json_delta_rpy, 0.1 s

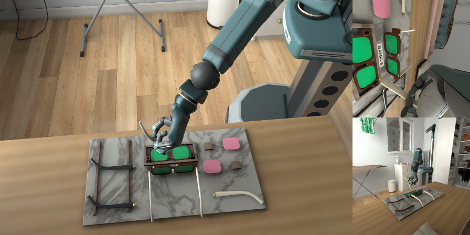R 572 612 127, 80 8 -59, -24 95 -19, 1, tips 18 34 107, 19 55 108, 6 45 64. Base. Camera 450 1030 846, 7 -58 -81, -99 -12 0

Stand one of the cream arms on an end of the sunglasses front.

{"arm": {"position": {"x": 9.2, "y": 5.5, "z": -7.9}, "rotation": {"roll": -0.5, "pitch": -0.9, "yaw": 0.3}, "grip": 0.00}}
